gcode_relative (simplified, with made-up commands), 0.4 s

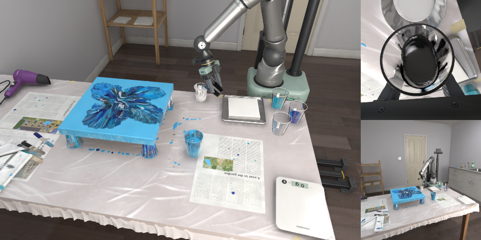R 289 -281 108, 20 37 -91, -88 47 0, 56. Base. Camera 1460 -231 883, -75 -15 -65, -18 98 -1

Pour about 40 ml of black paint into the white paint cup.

G91 G1 X-1.6 Y-1.7 Z4.6 A5.1 B-3.0 C-0.1 S51.4
